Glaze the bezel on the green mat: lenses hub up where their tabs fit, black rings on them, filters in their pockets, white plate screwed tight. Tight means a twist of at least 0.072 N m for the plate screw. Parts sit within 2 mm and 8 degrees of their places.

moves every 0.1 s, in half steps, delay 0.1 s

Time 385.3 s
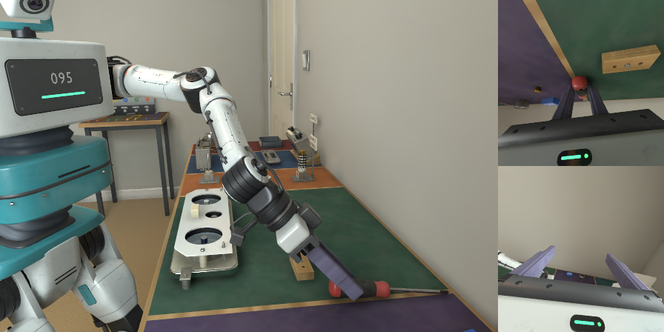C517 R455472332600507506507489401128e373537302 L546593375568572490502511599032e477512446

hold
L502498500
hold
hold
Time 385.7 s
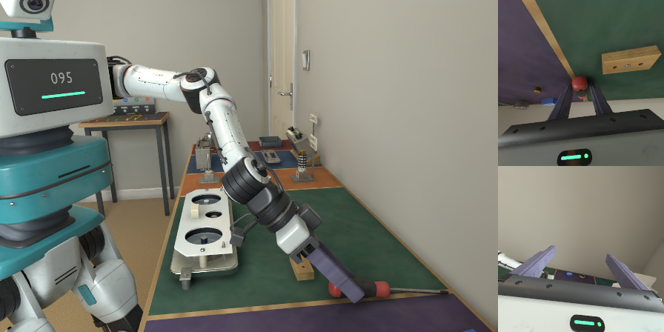C517 R455472332600507506506489401128e373537302 L546593375568572490502511599042e476512446

L484486504
L468466507
L464442507
L464424505e509434522
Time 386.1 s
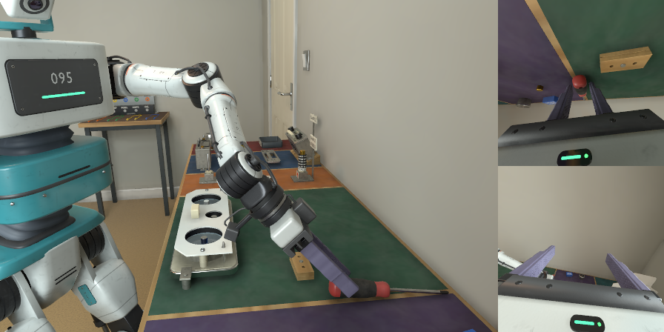C517 R455472332600507506507489401128e373537302 L542588376568572490503511599042e479505449

L470412505e504432518
L476410505e500436518
L482424504
L486444502
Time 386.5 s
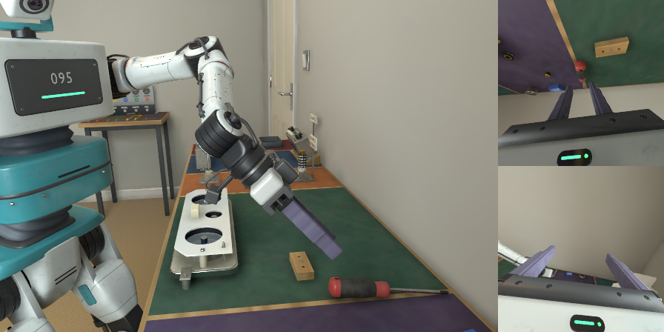C517 R455472332600507506507489401128e373537302 L536569377568572490503512599042e479491454

L494472502
hold
hold
L500500498
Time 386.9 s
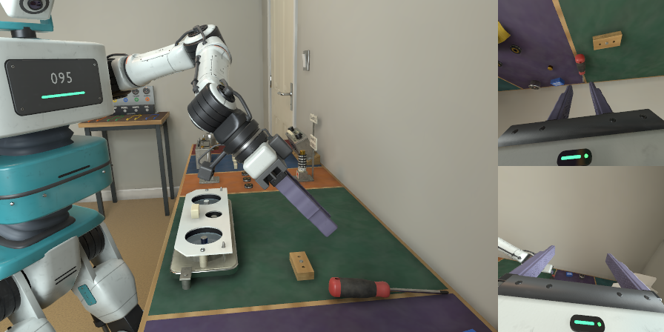C517 R455472332600507506507489401128e373537302 L534563377568573490502511599042e479489454

hold
hold
hold
hold
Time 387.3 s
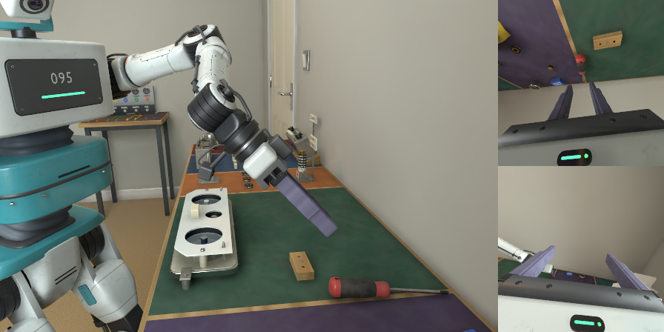C517 R455472332600507506506489401128e373537302 L534563377568572490502511599042e479489454

hold
hold
hold
hold
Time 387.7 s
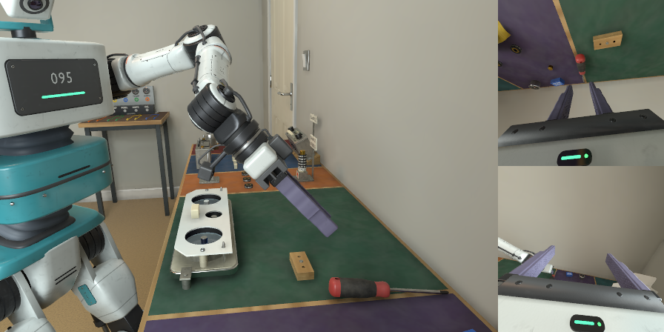C517 R455472332600507506506489401128e373537302 L534563377568572490502511599042e479489454

done
